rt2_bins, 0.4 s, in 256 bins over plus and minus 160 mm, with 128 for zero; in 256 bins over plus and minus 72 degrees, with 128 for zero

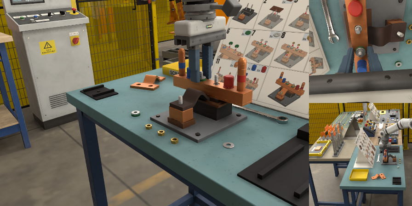R 613 -312 941, 0 0 -100, -98 -19 0, 26. Base. Camera 253 -817 1120, 40 84 -36, 89 -45 -6

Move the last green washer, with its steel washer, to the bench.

0 128 128 130 128 128 128 255 128 128 128
